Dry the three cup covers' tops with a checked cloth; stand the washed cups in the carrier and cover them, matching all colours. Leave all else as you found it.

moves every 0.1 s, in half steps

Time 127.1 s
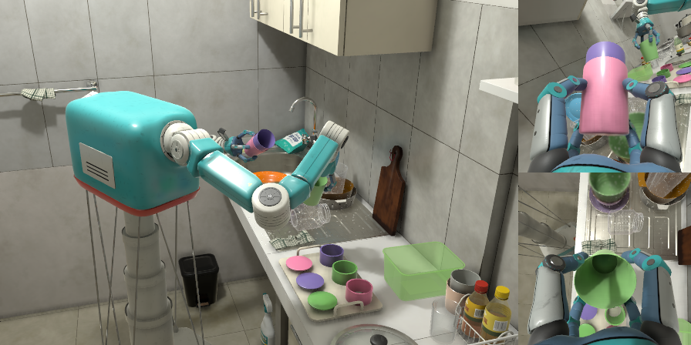C523 R537665614484588545586535462065t500462623i539500623m500540623r462500623e500648542 L488669712582482446443475422065t500541623i540500623m500462623r463500623e381693710

R540536414479508492500e476466465
R538536414479506492500e479472471
R538538414479506492500e482488480
R540538414479508492500
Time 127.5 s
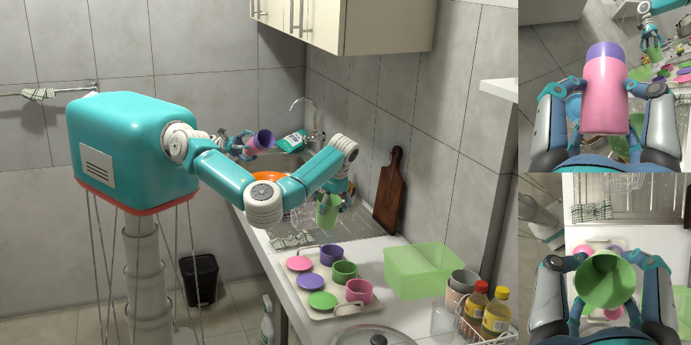C523 R546674594491595531585524453065t500462623i539500623m500540623r462500623e496643536 L488669712582482446443476422065t500541623i540500623m500462623r463500623e381693710

R539542416483506495500i481499495m500480495r519499495 Lm499519495
R536542420487504495500i481499495r519499495 Lm499519495
R531538435491502496500i481499495r519499495 Lm499519495
R524532452i481499495r519499495 Li481499495m499519495r518499495
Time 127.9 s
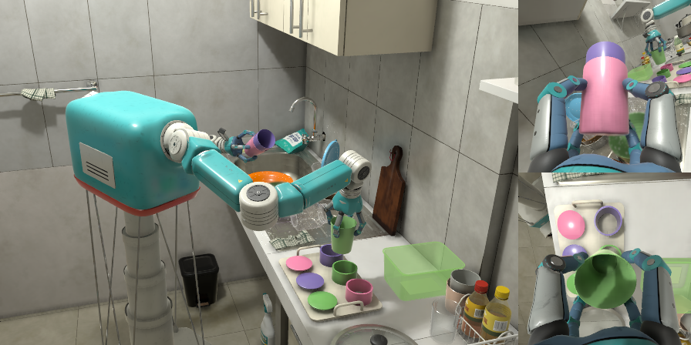C523 R555684577495598521584516448065t500462623i539500623m500540623r462500623e493643534 L488669712582482446443475422065t500541623i540500623m500462623r463500623e381693709

R511518476i481499495r519499495 Li481499495m498519495r518499495
R504504493i481498495r519498495 Li481499495m498519495r518499495
Ri481498495r519498495 Li481499495m498519495r518499495
Ri481498495r519498495 Li481499495m498519495r518499495
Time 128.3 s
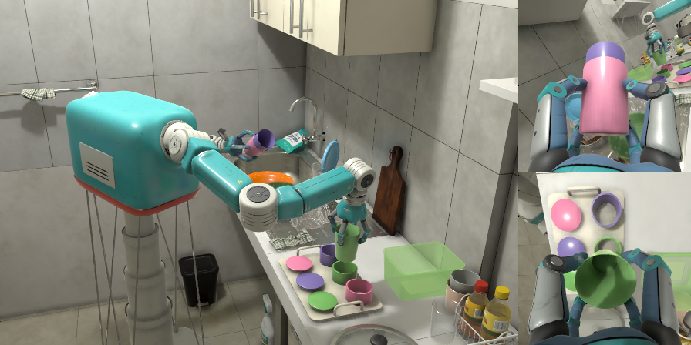C523 R556686573495598521584515448065t500462623i539500623m500540623r462500623e493644534 L488669712582482446443475422065t500541623i540500623m500462623r463500623e381693709

Ri481498495r519498495 Li481499495m498519495r518499495
R498496500i481498495r519498495 Li481499495m498519495r518499495
R498508508498502498500i481498495r519498495 Li481499495m498519495r518499495
R502528523i481498495r519498495 Li481499495m498519495r518499495
R501546527i481498495r519498495 Li481499495m498519495r518499495
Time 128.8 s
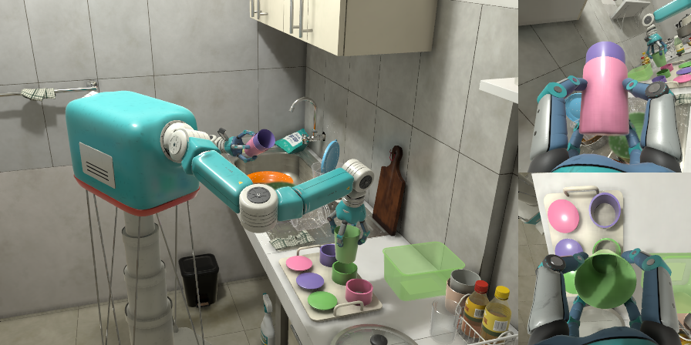C523 R556688575496598520584514448065t500462623i539500623m500540623r462500623e493645534 L488669712582482446443475422065t500541623i540500623m500462623r463500623e381693709

R500554518500500498500i481498495r519498495 Li481499495m498519495r518499495
R500554508i481498496r519498495 Li481499495m498519495r518499495
R500550502i481498496r519498495 Li481499495m498519495r518499495
R498544502i481498495r519498495 Li481499495m498519495r518499495
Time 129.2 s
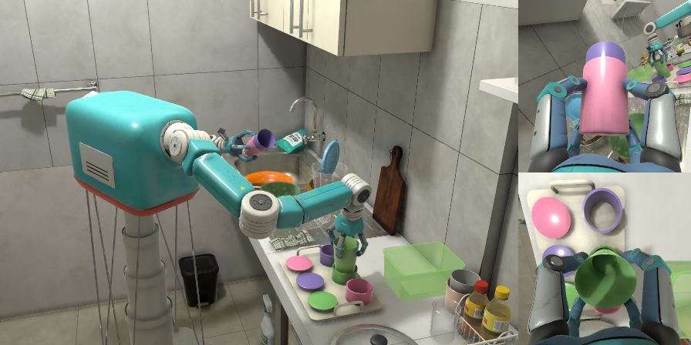C523 R557702578497598520584513448065t500462623i539500623m500540623r462500623e493651536 L488669712582482446443475422065t500541623i540500623m500462623r463500623e381693709

R500540500i481498495r519498495 Li481499495m498519495r518499495
R500530498t500506498i490499498m500490498r510499498 Li481499495m498519495r518499495
Rt500499500i500500501m500500501r501500500 Li481499495m497519495r518499495
R498500500t500498500i501500500m500501500r499500500 Li481499495m497519495r517499495
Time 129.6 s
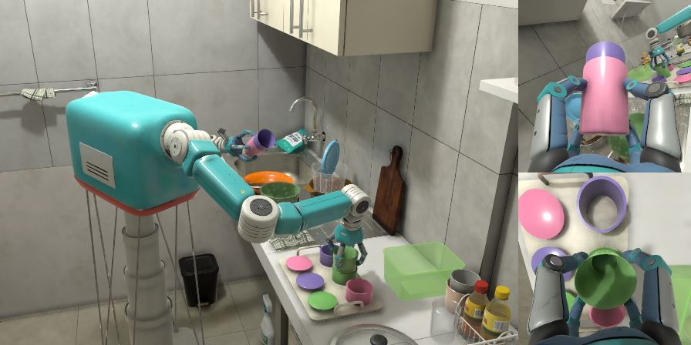C523 R557708578497598520584513448066t500461622i540500623m500541623r461500623e493654537 L488669712582482446443475422065t500541623i540500623m500462623r463500623e381693709

Rt500498500i502500500m500502500r497500500 Li481499495m497519495r517499495
Rt500497500i503500500m500503500r496500500 Li481499495m497519495r518499495
Rt500494500i506500500m500506500r493500500 Li481499495m497519495r518499495
Li481499495m497518495r518499495
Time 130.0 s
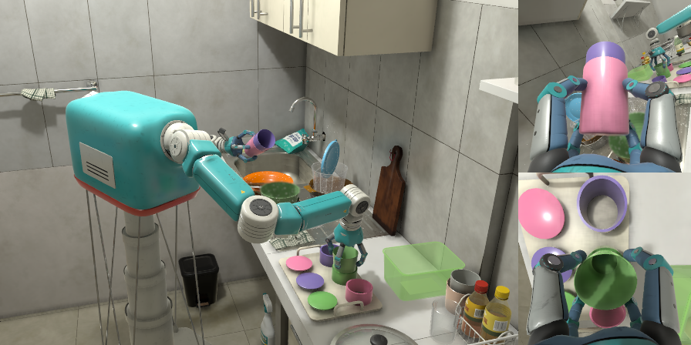C523 R557709578497598520584513448074t500457623i544500623m500544624r457500623e492654537 L488669712582482446443475422065t500541623i540500623m500462623r463500623e381693709

Rt500496501m500503500 Li481499495m497518495r518499495
Li481499495m497519495r518499495
Rt500499500 Li481499495m497519495r518499495
Li481499495m497519495r518499495
Li481499495m497519495r518499495
Li481499495m497519495r518499495
Li481499495m497519495r518499495
Li481499495m497519495r518499495
R500482500t500493500i507500500m500507500r493500500 Li481499495m497519495r518499495
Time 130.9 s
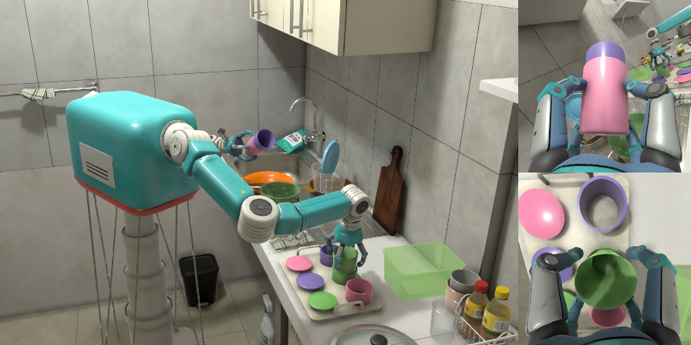C523 R557708578497598520584513448081t500453623i547500623m500547624r453500623e492654537 L488669712582482446443475422065t500541623i540500623m500462623r463500623e381693709

R500458500 Li481499495m497519495r518499495
R497434505 Li481499495m497519495r518499495
R489418516504500503500 Li481499495m497519495r518499495
R480420537509500506500 Li481499495m496519495r518499495
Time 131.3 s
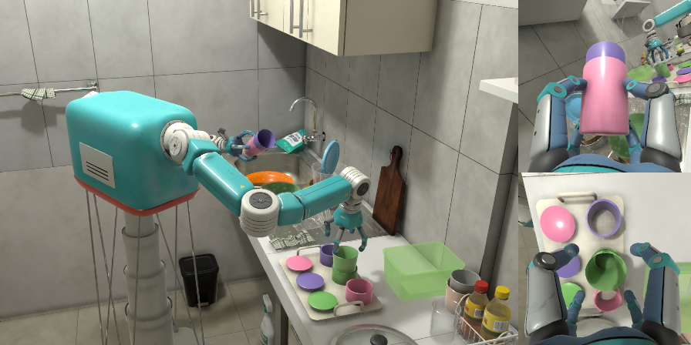C523 R556696580496598521584514448094t500447623i554500623m500553624r447500623e493649536 L488669712582482446443475422065t500541623i540500623m500462623r463500623e381693709

R469438561514500511500 Li481499495m496519495r518499495
R464452576518500514500 Li481499495m496519495r518499495
R464456580520498512500 Li481499495m496519495r518499495
R462456580520500512500 Li481499495m496519495r518499495
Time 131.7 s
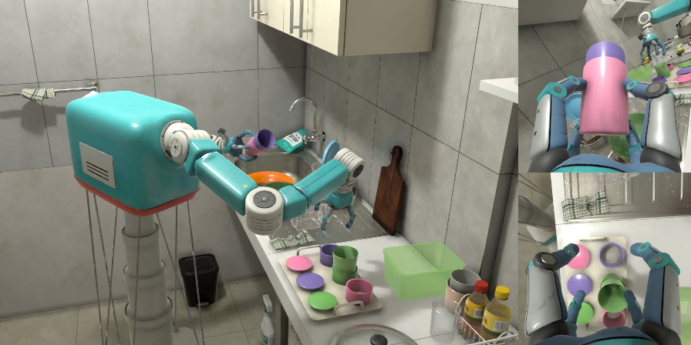C523 R548683598487593535582529451094t500446623i554500623m500554624r446500623e496649538 L488669712582482446443475422065t500541623i540500623m500462623r463500623e381693709

R460456580520500514500 Li481499495m496519495r518499495
R461458582520500514500 Li482499495m496519495r518499495
R461458582520500512500 Li482499495m496519495r518499495
R462456580520500512500 Li482499495m496519495r518499495
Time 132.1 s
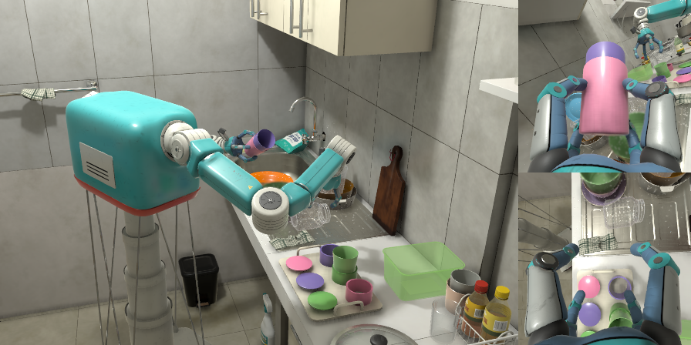C523 R539674617479585548578544456094t500446623i554500623m500554624r446500623e500651543 L488669712582482446443475422065t500541623i540500623m500462623r463500623e381693709

R462456580520500512500 Li482499495m496519495r518499495
R462458580520500512500 Li482499495m496519495r518498495
R462458580520500512500 Li482498495m496519495r518498495
R462458580520500514500 Li482498495m496519495r518498495
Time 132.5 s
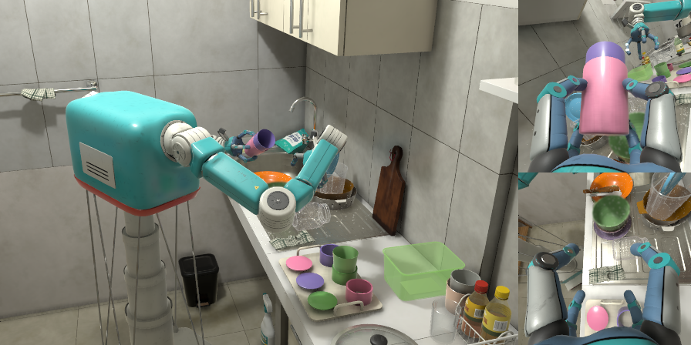C523 R530664636471575560574557464094t500446623i554500623m500554624r446500623e505654551 L488669712582482446443475422065t500541623i540500622m500462623r463500623e381693709

R462456580520500514500 Li482498496m496519496r518498496
R462456580520500512500 Li482498496m496519496r518498496
R462458580520500512500 Li482498495m496519495r518498495
R459458582520500512500 Li482498495m496519495r519498495
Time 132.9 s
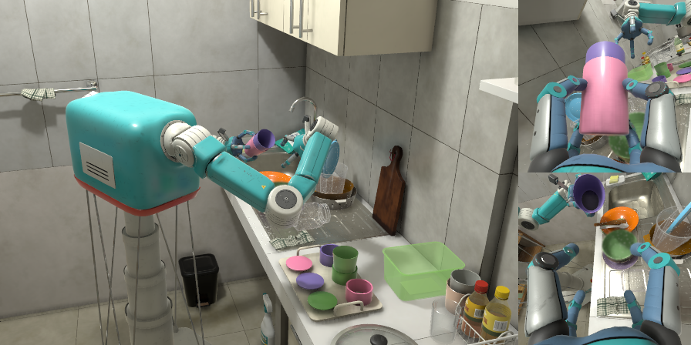C523 R522655654464562570567569473094t500446623i554500623m500554624r446500623e510657561 L488669712582482446443475422065t500541623i540500622m500462623r463500623e381693709

R461458582520500512500 Li482498495m496519495r519498495
R461458582518500512500 Li482498495m496519495r519498495
R460462580518500512500 Li482498495m496519495r519498495
R457474581518500512500 Li482498495m496519495r519498495
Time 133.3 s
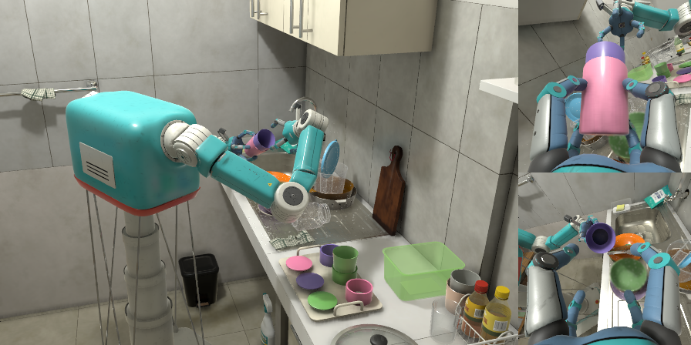C523 R514647671460550576561577482094t500446623i554500623m500554624r446500623e514660573 L488669712582482446443475422065t500541623i540500622m500462623r463500623e381693709

R455490583516500509500 Li482498495m496519495r519498495
R457506573511500506500 Li482498495m496519495r519498495
R464518556 Li482498495m496519495r519498495
R477516532502502500500 Li482498496m496519495r519498495
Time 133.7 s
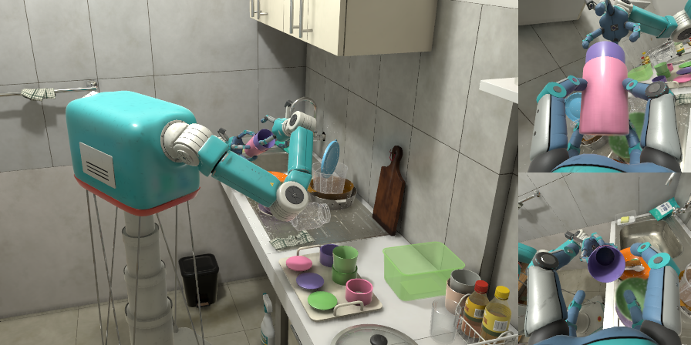C523 R505649688457542580557581489094t500446623i554500623m500554624r446500623e514665585 L488669712582482446443475422065t500541623i540500622m500462623r463500623e381693709

R491508513 Li482498496m496519495r519498495
Li483498496m496519495r519498495
Li482498496m495519495r519498495
Li483498496m495519495r519498495
R498496498 Li483498496m495519495r519498495
R498498500 Li483498496m495519495r519498495
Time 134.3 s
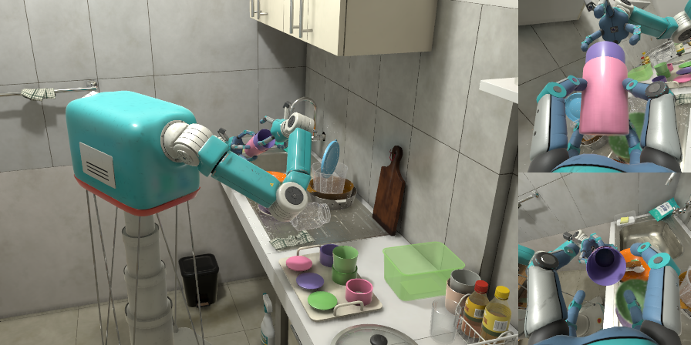C523 R504650689458541581557581488094t500446623i554500623m500554624r446500623e514666586 L488669712582482446443475422065t500541623i540500622m500462623r463500623e381693709

R492510511502498502500 Li483498496m495519495r519498495
R487522524501498506500t500504500i496500500m500497500r504500500 Li483498496m495519495r519498495
R482528531m500496500 Li483498496m495519495r519498495
R477528532502498502500i499500500m500499500r502500500 Li483498496m495519495r519498495
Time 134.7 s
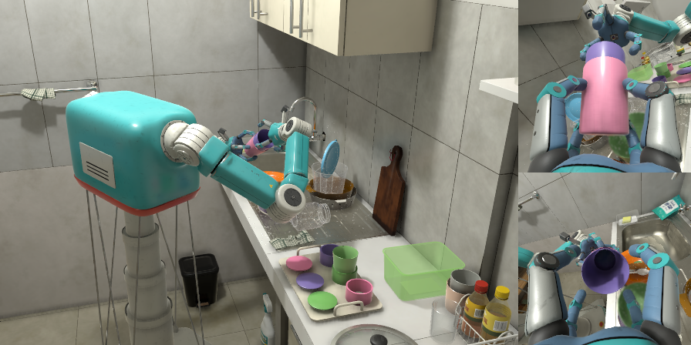C523 R501655694456540580555583489088t500450623i551500623m500551624r449500623e512669589 L488669712582482446443475422065t500541623i540500622m500462623r463500623e381693709

R478524528t500506500i494500500m500494500r507500500 Li483498496m495519495r519498495
R483520523500500500500t500501500i499500500m500499500r501500500 Li483498496m495519495r519498495
R489510512t500502501i492500500m500492500r508500500 Li483498496m495519495r519498495
R495500503t500498500i501500500m500501500r498500500 Li483498496m495519495r519498495
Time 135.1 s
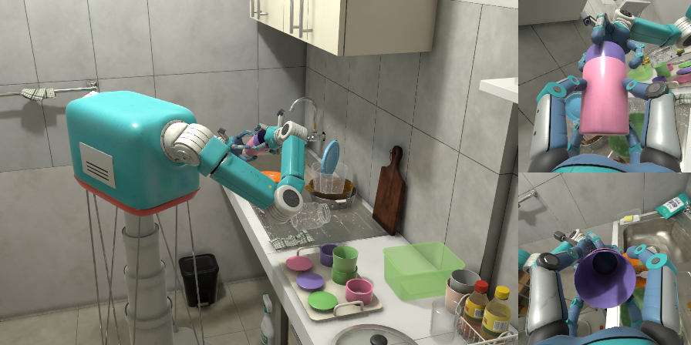C523 R498659699455539580555583490082t500452623i547500623m500547624r454500623e511672593 L488669712582482446443475422065t500541623i540500622m500462623r463500623e381693709

Rt500498500 Li483498496m495519495r519498495
Rt500502500i496500500m500497500r504500500 Li483498496m495519495r519498495
Rt500511500i488500500m500489500r512500500 Li483498496m495519495r519498495
Rt500512500 Li483498496m495519495r519498495
Rt500512500i488500500m500488500r512500500 Li483498496m495519495r520498495
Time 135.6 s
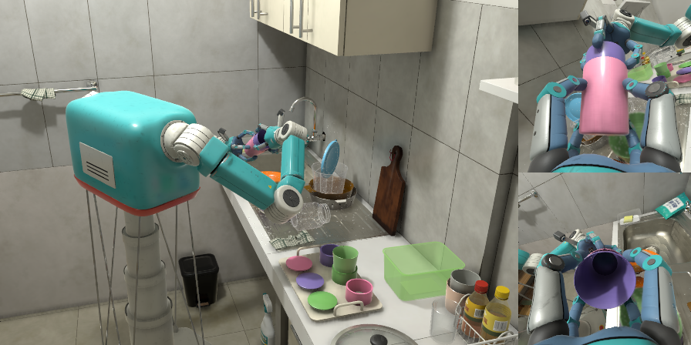C523 R498659699455539580555583490069t500460624i541500624m500542624r460500624e511672593 L488669712582482446443476422065t500541622i540500622m500462623r463500623e381693709

Rt500502499i495500499m500495499r504500499 Li483498496m495519495r519498495
Rt500507498i486500497m500486497r513500497 Li483498496m495519495r519498495
Rt500513497i478500494m500478494r521500494 Li483498496m495519495r519498495
Rt500515496i476500493m500477493r523500493 Li483498496m495519495r519498495
Li483498496m495519495r519498495
Rt500514497r522500494 Li483498496m495519495r519498495
Li483498496m495519495r519498495
Lt500488497i483498496m495519495r519498495
Li483498496m495519495r519498495
R498496498502498498500t500517496i473500492m500473492r527500492 Lt500484496i478498494m495524493r524498493
R504492493505492493500t500527491i460500483m500460483r539500483 Lt500474492i465498486m495537485r537498485
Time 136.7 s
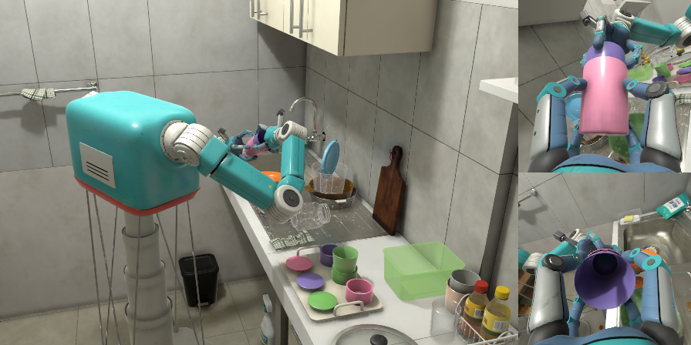C523 R498659699455540580555583490066t500461623i539500623m500540623r461500623e511671593 L488669712582482446443476422065t500541622i540500622m500462623r463500623e381693709

R507488487509490487500t500529489i458500480m500458480r542500480 Lt500470489i461498482m495541481r541498480
R509484484503498496500i457500480m500457480 Li461498482m495541480r541498480
R509482484496508509500i458500479r542500479 Li464498483m495540481r543498478
R505484487493512513500 Li465498484m495539481r543498478
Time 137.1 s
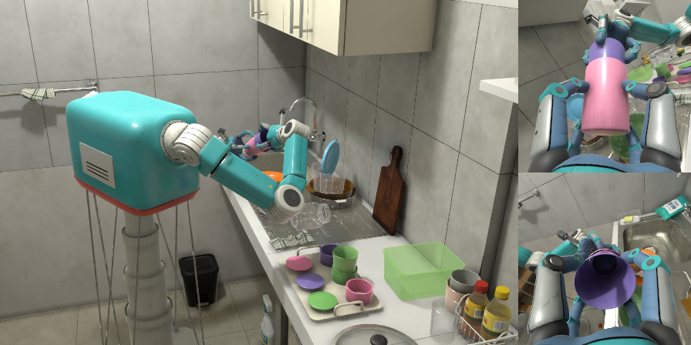C523 R500657696455539580554583490063t500463622i538500623m500539623r462500623e512670591 L488668712582481446443476422061t500539622i535500622m500464623r463500623e381693709

R505484487494508509500 Li465498484m495539482r543498478
R507484487500500502500 Li465498484m495539481r543498478
R506486489505496495500 Li466498484m494539481r543498478
R503492495505496495500 Li466498484m494539481r543498477
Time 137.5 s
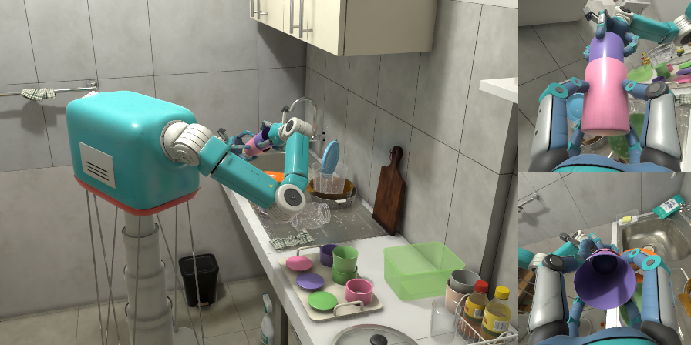C523 R502654693456540580555583489064t500463622i538500623m500539623r462500623e512669589 L488668712582481446443475422061t500539622i535500622m500464623r463500623e381693709

R498496498 Li466498484m494539481r543498477
R498496500 Li466498485m494539482r543498478
Li466498485m494539481r542498478
R501494496t500525491i461501483m500461483r539501483 Lt500475492i470498488m493535485r537498484
R510480482t500521494i466501487m500466487r534501487 Lt500479494i475498491m493530489r532498488
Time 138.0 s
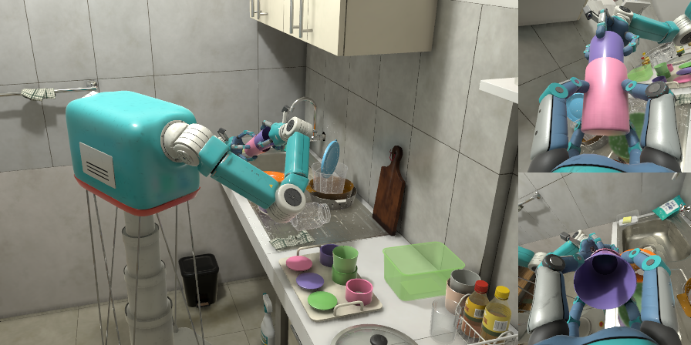C523 R502654693455540580555583490064t500462622i539500623m500539623r462500623e512669589 L488669712582481446443475422061t500539622i535500622m500464623r463500623e381693709

R522468462500500500500t500518495i470502490m500469490r530502490 Lt500482495i479498493m493526491r528498490
R534464444496500499500t500516496i473502491m500472491r527502491 Lt499484496i482498495m492523493r525498492
R538472432493500496500t500515496i475502492m500474492r525502492 Lt499485497i484498496m492521494r523498493
R540498422486500489500t500514497i476502493m500476493r524502493e502476447 Lt499487497i487498496m492520494r522498493
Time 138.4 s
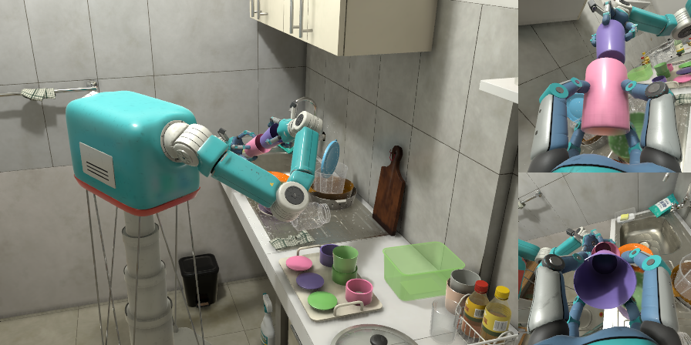C523 R510648680457544579557581486065t500461622i539500623m500540623r461500623e514663581 L488669712582482446443475422061t500538622i535500622m500464623r462500624e381693709

R542524415479500484500t500514497i477502494m500477494r523502494 Lt499488498i487497497m493519495r521497494
R540534412475500483500t500513497i478502494m500478494r522502494 Li488497497m493518495r520497494
R540534412473498482500i479502494r522502494 Lt499489497i489497497m493518495r520497494
R540534414473498482500t500513497i479502494m500479494r521502494 Lt499489497i489497497m493517495r519497494
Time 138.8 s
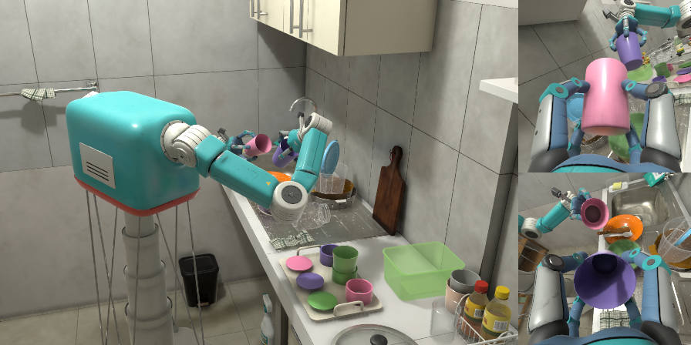C523 R520656660463564568567569472066t500461623i539500623m500540623r461500623e513657567 L488669712582482446443475422062t500539622i535500622m500464623r462500623e381693710

R540536414473500480500t500512497i479502494r521502494 Lt499489498i489497497m493518495r520497494
R540536414475500481500i479502495r521502495 Lt499490498i490497497m493519494r520497494
R540536414475500483500i479502495r521502495 Li490497497m493519494r520497494
R540536414473500482500i480502495m500479495r521502495 Li490497498m493518495r520497495
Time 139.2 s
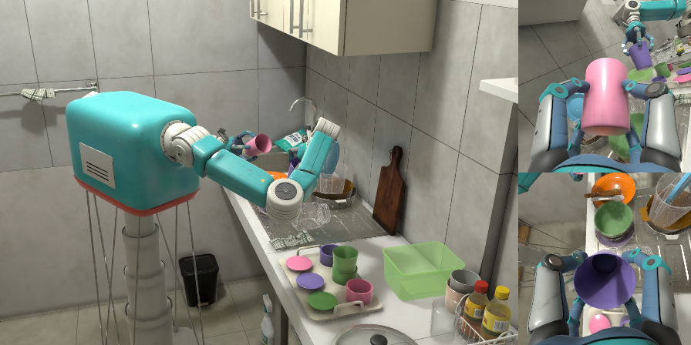C523 R529665640473580554575552460066t500461622i539500623m500540623r461500623e510650555 L488669712582482446443475422062t500539622i535500622m500464623r462500623e381693710

R540534414473500482500t500512498i480502495r521502494 Li490497498m493517496r520497495
R540534414473500480500i480502495r521502494 Li490497498m493517495r520497495
R540536412473500480500i480502495r521502494 Li490497498m493518495r520497495
R538536414475500483500i480503495r520503495 Lt499490498i490497498m493518495r520497495
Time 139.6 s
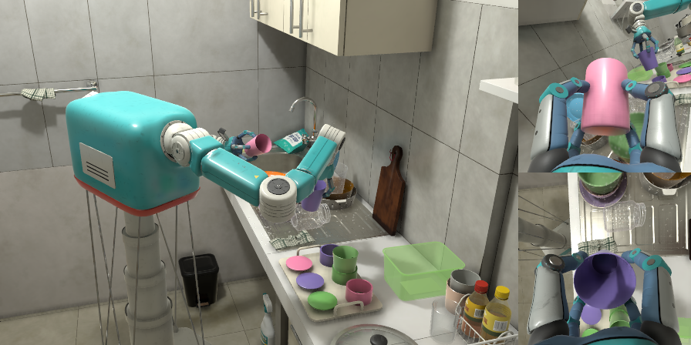C523 R538673621485592536581532452067t500461623i539500623m500540623r461500623e505644546 L488669712582482446443475422062t500539622i535500622m500464623r462500623e381693710

R540538414475500483500i480503495r520503495 Lt499490498i490497498m493518495r520497495
R539540416478500485500i480503495r520503494 Lt499490498i490497498m493518495r520497495
R538542422484500489500i480503495r520503494 Lt499490498i490497498m493518495r520497495
R531540435489500492500i480503495r520503494 Li490497498m493518495r520497495
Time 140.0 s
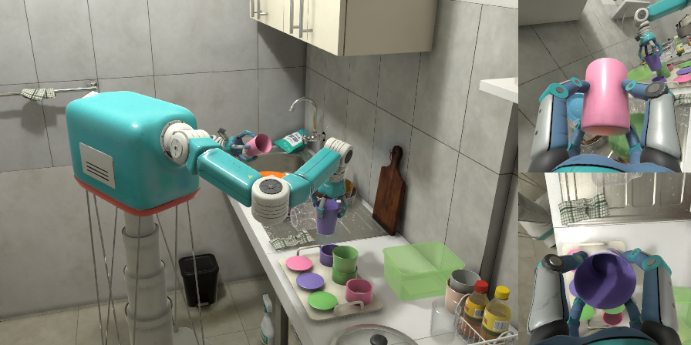C523 R547683603494597522584517448067t500461623i539500623m500540623r461500623e500642540 L488669712582482446443475422062t500539622i535500622m500464623r462500623e381693710

R524532452i480503495r520503495 Li490497498m493518495r520497495
R513516474i480503495r520503495 Li490497498m493518495r520497495
Ri480503496r520503495 Li490497498m493518495r520497495
Ri480503496r520503495 Li490497498m493518495r520497495
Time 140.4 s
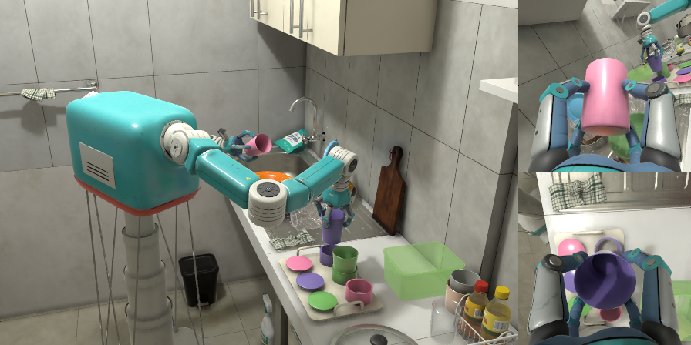C523 R549687598495598521584515448067t500461623i539500623m500540623r461500623e498643538 L488669712582482446443475422062t500539622i535500622m500464623r462500623e381693710

Ri480503495r520503495 Li490497498m493518495r520497495
R500500502i480503495r520503495 Li490497497m493518494r520497494
R503518515i480503495r520503495 Li490497497m493518494r520497494
R505538525500500498500i480503495r520503495 Li491497497m493518495r520497494
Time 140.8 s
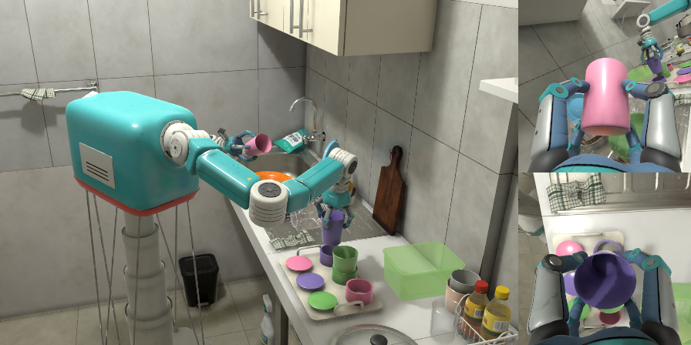C523 R550690600495598521584515448066t500461623i539500623m500540623r461500623e499644539 L488669712582482446443475422062t500539622i535500622m500464622r462500623e381693710

R504550523i480503495r520503495 Li491497498m493518495r519497495
R502554513i480503495m499479495r520503495 Li491497498m493518495r519497495
R501552504i480503495m499479495r520503495 Li491497498m493518495r520497495
R500546502i480503495m499479495r520503495 Li491497498m493518496r520497495
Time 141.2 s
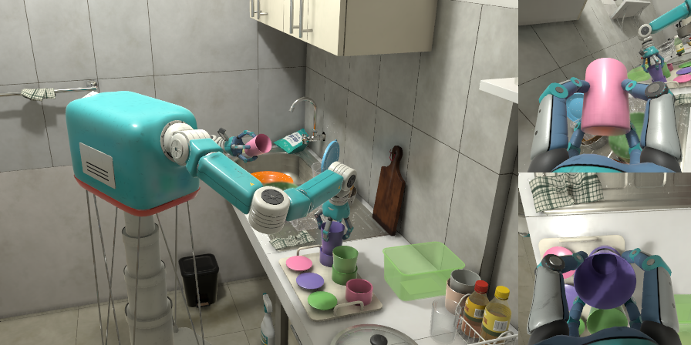C523 R550702603496598521584515448066t500461623i539500623m500540623r461500623e500650542 L488669712582482446443475422062t500539622i535500622m500464622r462500623e381693710

R500540500i480503495m499479495r520503495 Li491497498m493518496r520497495
R500536498t500509499i485502497m500484497r516502497 Lt499491498i491497498m493518495r520497494
R498522500t500503499i495501499m500495499r505501499 Li491497498m493519495r520497495
Rt500499500i501500500m500501500r499500500 Li491497498m493519495r520497495
